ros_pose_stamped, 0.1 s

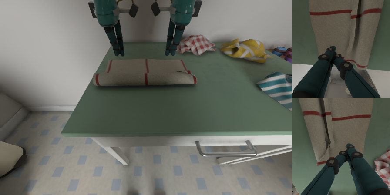R 542 -95 885, 7 1 -100, 100 2 7, 0, tips 0 19 143, 12 22 158, -12 22 158. L 541 103 882, 8 0 -100, -100 2 -8, 0, tips 0 -20 144, 12 -23 158, -12 -23 158. Base. Head 0 49. Camera 187 0 1041, 66 0 -75, 0 -100 0
right_pose: {position: {x: 0.5424, y: -0.0945, z: 0.8847}, orientation: {x: 0.699, y: 0.714, z: 0.029, w: 0.023}}
right_gripper: {position: 0.0000}
right_thumb: {thumb_x: 0.0000, thumb_y: 0.0186, thumb_z: 0.1432}
right_index: {index_x: 0.0115, index_y: 0.0217, index_z: 0.1576}
right_middle: {middle_x: -0.0115, middle_y: 0.0218, middle_z: 0.1577}
left_pose: {position: {x: 0.5407, y: 0.1032, z: 0.8824}, orientation: {x: -0.698, y: 0.715, z: -0.026, w: 0.030}}
left_gripper: {position: 0.0000}
left_thumb: {thumb_x: 0.0000, thumb_y: -0.0199, thumb_z: 0.1442}
left_index: {index_x: 0.0115, index_y: -0.0226, index_z: 0.1577}
left_middle: {middle_x: -0.0115, middle_y: -0.0235, middle_z: 0.1578}
base: {forward: 0.0000, left: 0.0000, turn_left: 0.000}
head: {pan: -0.002, tilt: 0.851}

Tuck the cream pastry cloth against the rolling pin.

right_pose: {position: {x: 0.5347, y: -0.0922, z: 0.8837}, orientation: {x: 0.680, y: 0.726, z: 0.083, w: 0.061}}
right_thumb: {thumb_x: 0.0000, thumb_y: 0.0356, thumb_z: 0.1275}
right_index: {index_x: 0.0115, index_y: 0.0124, index_z: 0.1567}
right_middle: {middle_x: -0.0115, middle_y: 0.0126, middle_z: 0.1568}
left_pose: {position: {x: 0.5329, y: 0.1009, z: 0.8814}, orientation: {x: -0.680, y: 0.726, z: -0.083, w: 0.067}}
left_thumb: {thumb_x: 0.0000, thumb_y: -0.0376, thumb_z: 0.1296}
left_index: {index_x: 0.0115, index_y: -0.0129, index_z: 0.1568}
left_middle: {middle_x: -0.0115, middle_y: -0.0153, middle_z: 0.1568}
base: {forward: 0.0001, left: 0.0000, turn_left: 0.000}
head: {pan: -0.005, tilt: 0.850}
